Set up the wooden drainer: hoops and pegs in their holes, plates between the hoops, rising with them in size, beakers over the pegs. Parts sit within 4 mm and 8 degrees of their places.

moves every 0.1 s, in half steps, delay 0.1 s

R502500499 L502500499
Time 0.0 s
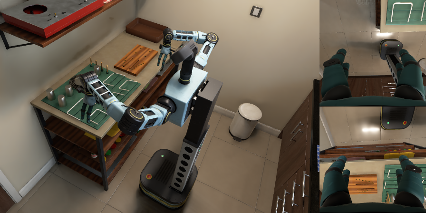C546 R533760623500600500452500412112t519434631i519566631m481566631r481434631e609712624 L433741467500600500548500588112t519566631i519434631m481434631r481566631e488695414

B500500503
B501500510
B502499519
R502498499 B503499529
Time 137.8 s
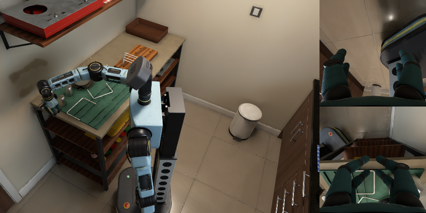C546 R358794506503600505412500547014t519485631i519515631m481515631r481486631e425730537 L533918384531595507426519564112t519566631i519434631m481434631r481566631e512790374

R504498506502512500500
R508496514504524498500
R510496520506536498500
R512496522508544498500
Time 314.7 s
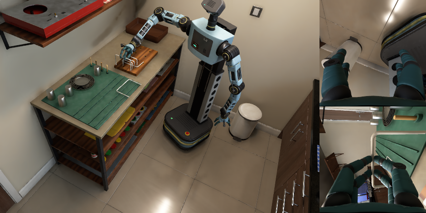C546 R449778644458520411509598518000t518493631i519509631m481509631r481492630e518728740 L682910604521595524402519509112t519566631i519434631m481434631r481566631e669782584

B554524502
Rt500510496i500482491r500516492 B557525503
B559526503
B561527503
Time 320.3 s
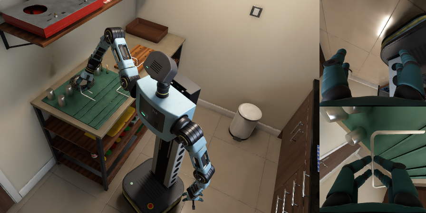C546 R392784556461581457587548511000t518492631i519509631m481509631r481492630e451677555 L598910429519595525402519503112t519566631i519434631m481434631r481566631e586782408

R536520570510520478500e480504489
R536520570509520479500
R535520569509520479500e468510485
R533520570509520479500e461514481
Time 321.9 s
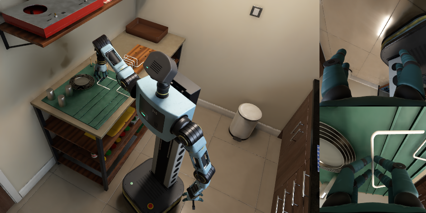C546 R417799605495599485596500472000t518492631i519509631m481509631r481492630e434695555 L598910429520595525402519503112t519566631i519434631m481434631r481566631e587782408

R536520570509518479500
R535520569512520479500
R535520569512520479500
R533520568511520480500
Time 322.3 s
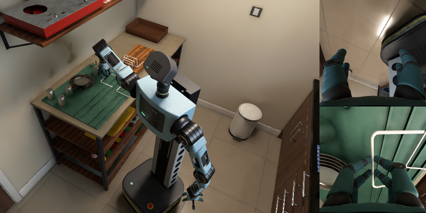C546 R422802616505599490592492462000t518492631i519509631m481509631r481492630e432705559 L598910429520595525402519503112t519566631i519434631m481434631r481566631e586782408

R531528561509516482500
R524538550507514485500
R516548531
R509550515
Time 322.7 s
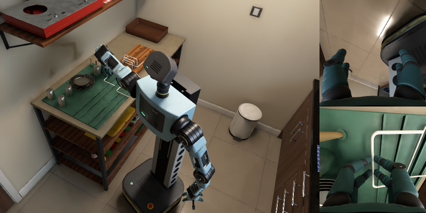C546 R427810625514599492587484454000t518492631i519509631m481509631r481492630e434718563 L598910429519595525402519503112t519566631i519434631m481434631r481566631e586782408

R503540503
R501524498
Rt500511495i500482490r500515493
hold
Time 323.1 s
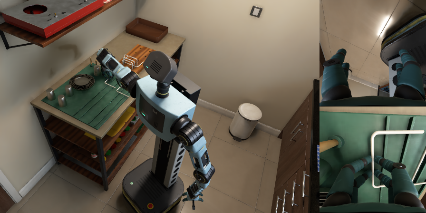C546 R427814625514599493587484454000t518492631i519509630m481509630r481492631e435723564 L598910429520595525402519503112t519566631i519434631m481434631r481566631e586782408

hold
hold
hold
hold
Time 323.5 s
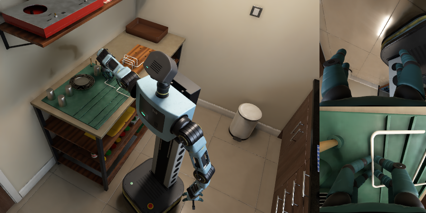C546 R427814625514599493587485454000t518492631i519508630m481508630r481492631e435723564 L598910429520595525402519503112t519566631i519434631m481434631r481566631e586782408

R499498494
hold
hold
hold
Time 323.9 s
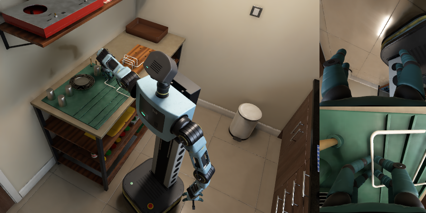C546 R427814625514599493587485454000t518495630i519504628m481505629r481495630e435722564 L598910429520595525402519503112t519566631i519434631m481434631r481566631e586782408

Rt500509496i500489495m500487494r500514493
hold
Rt500510495i500489495r500515492
Rt500508496i500491496m500488494r500513493
Rt500500499i500500499m500497498r500504497
Rt500492500i500509502m500507501r500493500
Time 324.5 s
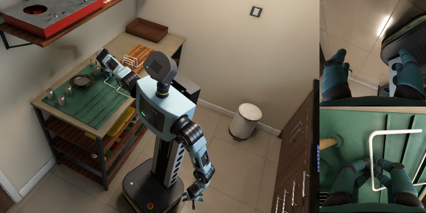C546 R427814625514599493587485454000t518495630i519504628m481506629r481494630e435722564 L598910429520595525402519503112t519566631i519434631m481434631r481566631e586782408

Rt500489501i500512503m500510502r500490501
hold
Rm500506501
hold
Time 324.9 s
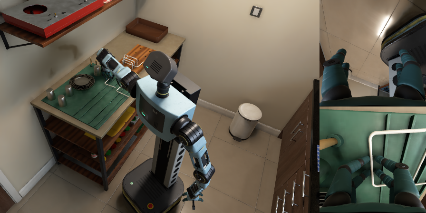C546 R427814625514599493587485454014t518485631i519515631m481516631r481485631e435722564 L598910428519595525402519503112t519566631i519434631m481434631r481566631e586782408

Rr500498500
Rt500498500i500501500
hold
Rr500498501
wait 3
Rt500500501
hold
R501494498
R500480497r500498500
R495462491497500503500r500499500
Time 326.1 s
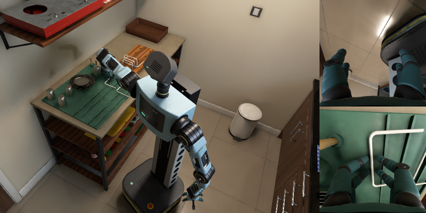C546 R427813625514599493587485454016t518483632i519516631m481516631r481483631e435721564 L598910429520595525402519503112t519566631i519434631m481434631r481566631e586782408

R485444480494500508500r500501500
R472432462486498517500
R455424444480498525500
R444420429474498533500e501422483
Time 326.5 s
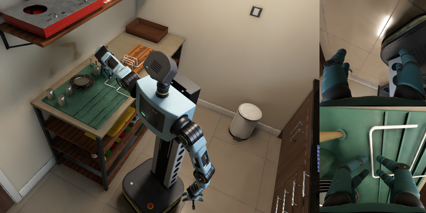C546 R423805621508599489588488455017t518483632i519516631m481516631r481484631e433712561 L598910429520595525402519503112t519566631i519434631m481434631r481566631e586782408

R436420423470498537500e510424485
R435424422470498540500
R435432422470498540500
R432444422472498541500
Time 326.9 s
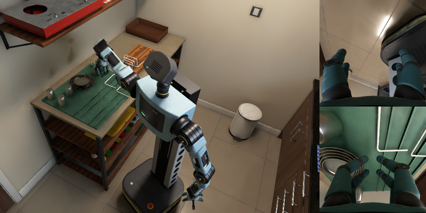C546 R412792609487596474590500457017t518483632i519516631m481516631r481484631e434700558 L598910428520595525402519503112t519566631i519434631m481434631r481566631e587782408

R429460422473500543500
R426472426475502544500
R426480426476502545500
R425482427476504545500
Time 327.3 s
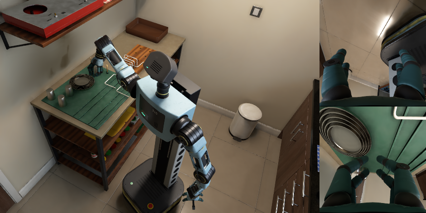C546 R398785595463584460588518455017t518483632i519516631m481516631r481484631e437694558 L598910428520595525402519503112t519566631i519434631m481434631r481566631e587782408

R424482429479506545500
R425482434481508546500e525492517
R425482437481510546500
R425484440482512547500
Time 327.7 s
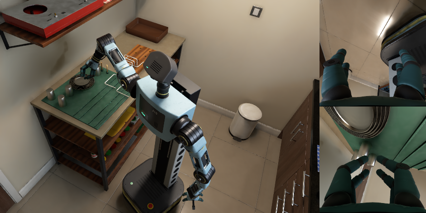C546 R385782584441566454579535449017t518483632i519516631m481516631r481484631e441692560 L598910429520595525402519503112t519566631i519434631m481434631r481566631e587782408

R425484440484514546500
R427484444486516546500
R429484448488518544500
R432484453489520542500
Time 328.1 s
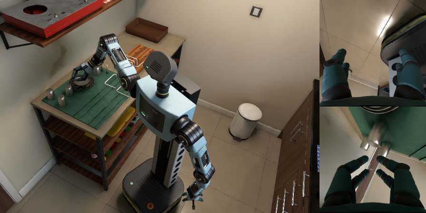C546 R372779575423545455563549440017t518483632i519516631m481516631r481484631e443694563 L598910429520595525402519503112t519566631i519434631m481434631r481566631e586782408

R435484456489522542500
R437484460490524541500
R440486462490528538500
R442486466491530537500
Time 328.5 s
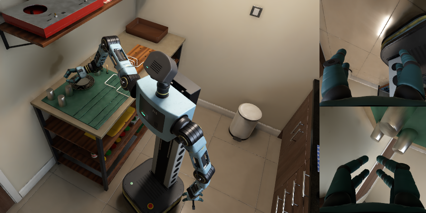C546 R362776570411526462545557431017t518483632i519516631m481516631r481484631e444699566 L598910429520595525402519503112t519566631i519434631m481434631r481566631e586782408

R447486470492534535500
R450486473492536532500
R453486475493538528500
R455486476494540526500
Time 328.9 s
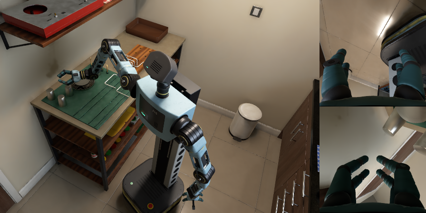C546 R352773565402504482516560422017t518483632i519516631m481516631r481484631e443705567 L598910428520595525402519503112t519566631i519434631m481434631r481566631e586782408

R460486476494542521500
R466488478493544518500
R471488479494546513500
R473488479492548509500
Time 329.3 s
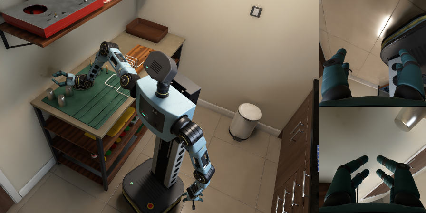C546 R345771562401492507490558419017t518483632i519516631m481516631r481484631e440711566 L598910428520595525402519503112t519566631i519434631m481434631r481566631e586782408

R477488474492548504500
R483490471491548498500
R488490467491546492500
R492490463490544487500
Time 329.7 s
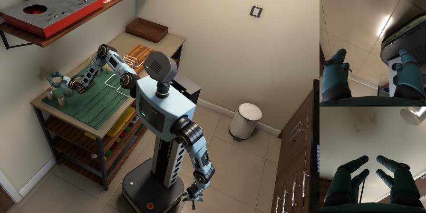C546 R341769559406493534468554422017t518483632i519516631m481516631r481484631e437716565 L598910428520595525402519503112t519566631i519434631m481434631r481566631e586782408

R497492456489542481500
R500492449489540476500
R505494443487536472500
R509494435485532467500
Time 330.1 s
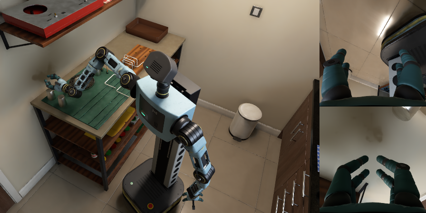C546 R341769552416507555457554427017t518483632i519516631m481516631r481484631e433720562 L598910428520595525402519503112t519566631i519434631m481434631r481566631e586782408

R512494430485526465500
R516494423484522462500
R518492417484518459500
R522492412484514459500
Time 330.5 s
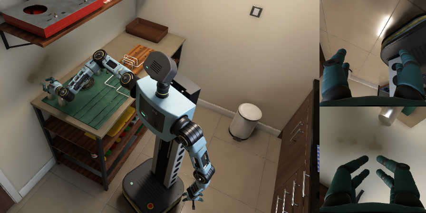C546 R343768540429529564458556428017t518483632i519516631m481516631r481484631e429724558 L598910428520595525402519503112t519566631i519434631m481434631r481566631e586782408

R524492406484508456500
R526492403482502455500
R529492400482500455500
R532490400482496455500
